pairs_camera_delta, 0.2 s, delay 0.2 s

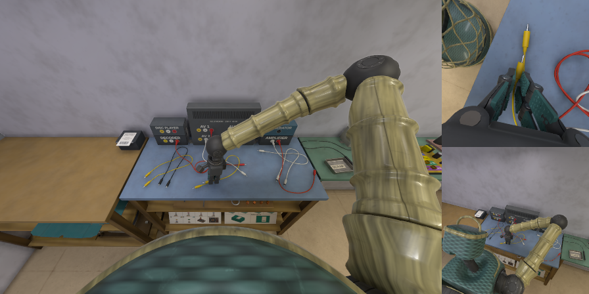R -37 161 731, -10 71 70, -20 -70 68, 11. Base. Head 0 46. Camera 683, 0 -70 -72

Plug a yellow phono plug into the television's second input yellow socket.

position x=-84 y=-52 z=+0 rotation rx=-0.1 ry=+23.3 rz=+23.8 grip=-11 | base forward=+0 left=+0 turn_left=+0.0
